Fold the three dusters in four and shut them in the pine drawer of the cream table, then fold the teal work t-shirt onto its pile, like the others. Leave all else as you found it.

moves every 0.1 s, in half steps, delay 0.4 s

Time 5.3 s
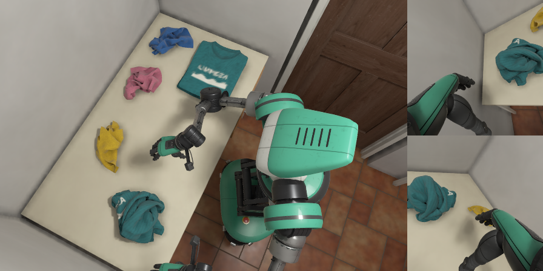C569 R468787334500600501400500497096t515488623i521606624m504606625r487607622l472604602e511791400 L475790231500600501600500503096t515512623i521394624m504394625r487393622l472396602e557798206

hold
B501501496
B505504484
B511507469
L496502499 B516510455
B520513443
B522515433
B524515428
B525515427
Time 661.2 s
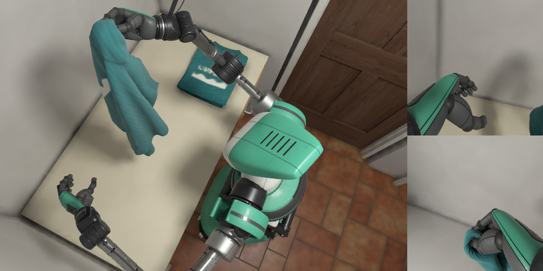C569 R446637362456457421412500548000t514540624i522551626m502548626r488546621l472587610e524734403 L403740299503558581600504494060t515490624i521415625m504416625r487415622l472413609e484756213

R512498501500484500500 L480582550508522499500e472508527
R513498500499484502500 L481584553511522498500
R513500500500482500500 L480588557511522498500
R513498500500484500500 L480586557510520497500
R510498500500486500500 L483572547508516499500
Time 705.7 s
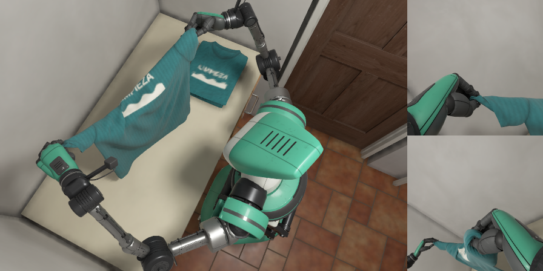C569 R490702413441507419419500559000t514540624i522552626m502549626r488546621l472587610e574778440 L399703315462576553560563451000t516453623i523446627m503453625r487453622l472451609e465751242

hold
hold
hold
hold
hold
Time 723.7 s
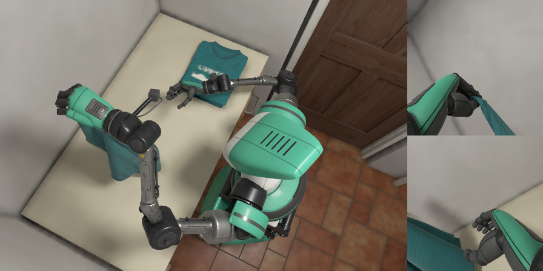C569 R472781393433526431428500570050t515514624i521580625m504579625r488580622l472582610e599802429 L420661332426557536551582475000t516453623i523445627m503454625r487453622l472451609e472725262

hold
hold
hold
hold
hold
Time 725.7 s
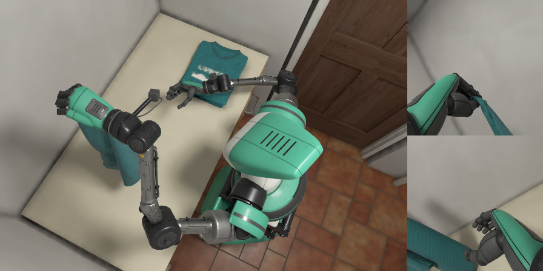C569 R472781393433526431428500570050t515514624i521580625m504579625r488580622l472582610e599802429 L420661332426557536551582475000t516453623i523445627m503454625r487453622l472451609e472725262

hold
hold
hold
hold
hold
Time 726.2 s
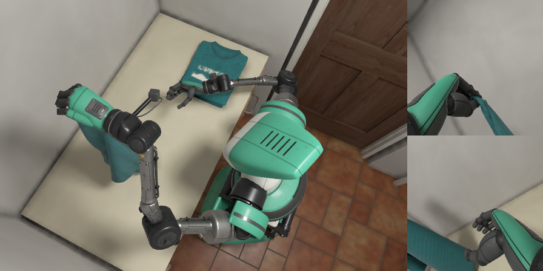C569 R472781393433526431428500570050t515514624i521580625m504579625r488580622l472582610e599802429 L420661332426557536551582475000t516453623i523445627m503454625r487453622l472451609e472725262

hold
hold
hold
hold
hold
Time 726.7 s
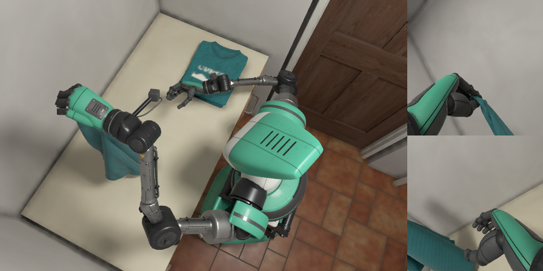C569 R472781393433526431428500570050t515514624i521580625m504579625r488580622l472582610e599802429 L420661332426557536551582475000t516453623i523445627m503454625r487453622l472451609e472725262

hold
hold
hold
hold
hold
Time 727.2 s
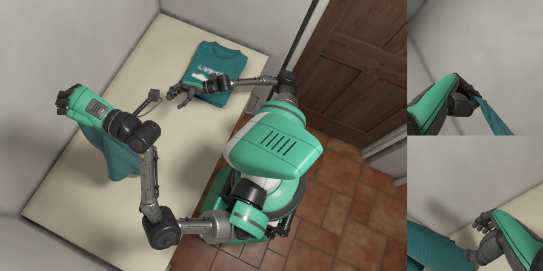C569 R472781393433526431428500570050t515514624i521580625m504579625r488580622l472582610e599802429 L420661332426557536551582475000t516453623i523445627m503454625r487453622l472451609e472725262

hold
hold
hold
hold
hold
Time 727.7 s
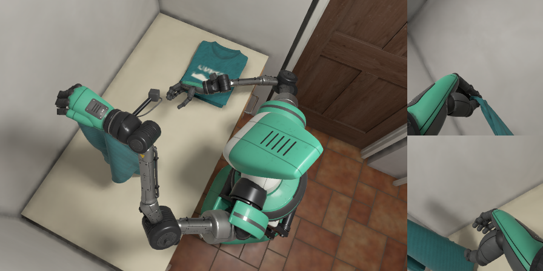C569 R472781393433526431428500570050t515514624i521580625m504579625r488580622l472582610e599802429 L420661332426557536551582475000t516453623i523445627m503454625r487453622l472451609e472725262

hold
hold
hold
hold
hold
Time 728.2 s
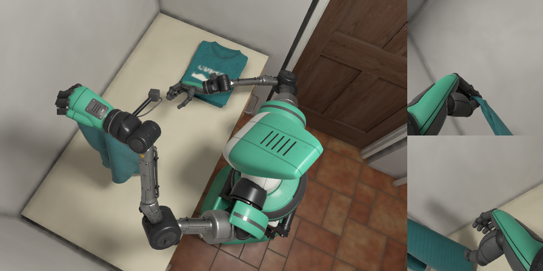C569 R472781393433526431428500570050t515514624i521580625m504579625r488580622l472582610e599802429 L420661332426557536551582475000t516453623i523445627m503454625r487453622l472451609e472725262

hold
hold
hold
hold
hold
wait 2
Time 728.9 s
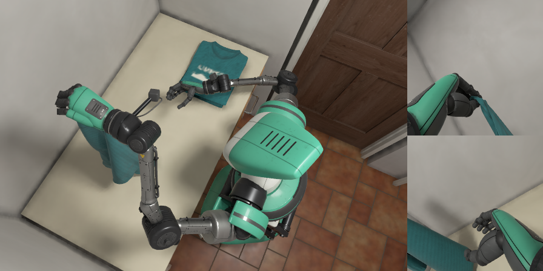C569 R472781393433526431428500570050t515514624i521580625m504579625r488580622l472582610e599802429 L420661332426557536551582475000t516453623i523445627m503454625r487453622l472451609e472725262

hold
hold
hold
hold
hold
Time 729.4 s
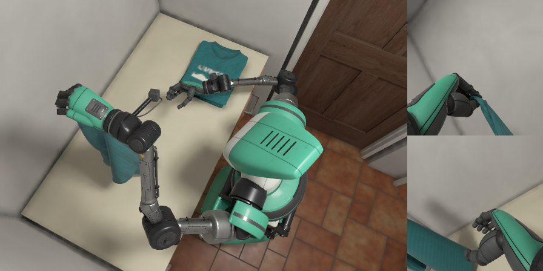C569 R472781393433526431428500570050t515514624i521580625m504579625r488580622l472582610e599802429 L420661332426557536551582475000t516453623i523445627m503454625r487453622l472451609e472725262

hold
hold
hold
R498498499499500502500t500504500i500497500m500497500r500497500l500499500 L499488502
R495494496t500505500i500495500m500495500r500495500l500497500 L499478504500500503500
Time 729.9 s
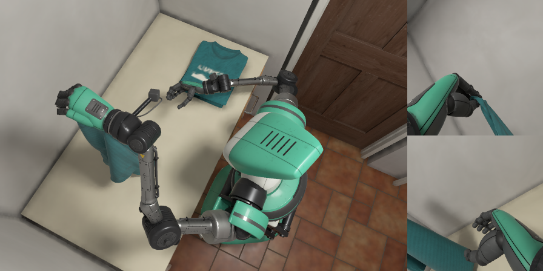C569 R472781393433526431428500570050t515514624i521580625m504579625r488580622l472582610e599802429 L420661332426557536551582475000t516453623i523445627m503454625r487453622l472451609e472725262

R492492494499502502500t500501500i500499500m500499500l500496500 L499466512502500507500
R489490492499504502500t500510499i500496500m500498500 L498458516502500507500
R487490490498504503500t500502500i500498500l500500499 L496458519502500507500
R487488490t500508499i500495500m500496499l500499500 L494464521504500508500
R488490489499502502500t500497500i500500501m500499500l500499500 L493472522
R490490487499502502500i500501500 L492480524504500505500
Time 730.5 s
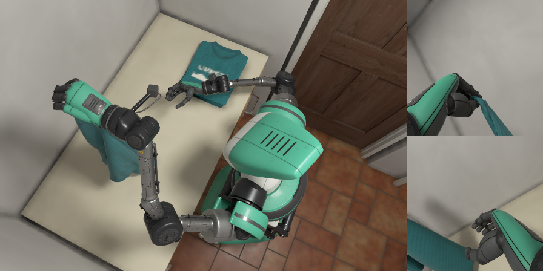C569 R471780393432525431429500571044t515517624i521576625m504576625r488575622l472578610e597804429 L420656334425555537549584476000t516453623i523445627m503454625r487453622l472451609e473723264

R491488486499502502500 L491486528504500505500
R491490486499502502500 L490488530502498504500
R491490486499502502500e475508496 L489490534502498504500
R489490484499504502500e475508496 L487492538502500504500
R490490483e472510494 L484494541
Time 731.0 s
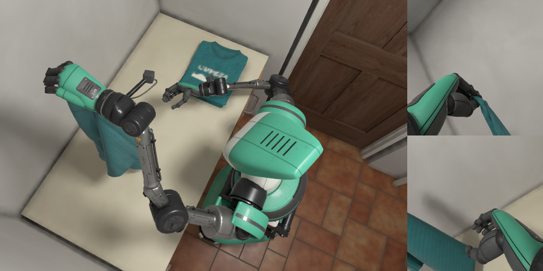C569 R468778390430523432431500572038t515521624i521574626m504574625r488575622l472577609e590808427 L418649339423551538546586477000t516453623i523445627m503454625r487453622l472451609e477718272

R490490483 L484494541500500503500
R492492487500502500500 L488498536
R494494491 L492496527
R498496493 L495496514502500501500
hold
